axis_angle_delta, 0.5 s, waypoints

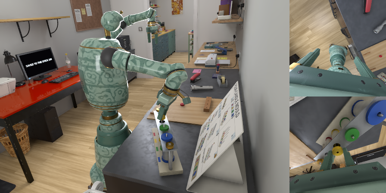R 86 -660 151, -20 28 -94, -84 -55 1, 33. L 474 111 368, 0 0 -100, 0 -100 0, 110. Base. Camera -294 -1334 569, 38 84 -38, 89 -44 -8

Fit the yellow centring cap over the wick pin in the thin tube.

right position: 0.1 0.0 -1.8; rotation: -0.60 -0.68 -0.42 0.1; gripper: 2.3
left position: 0.0 0.0 0.0
base: 0.0 0.0 0.0
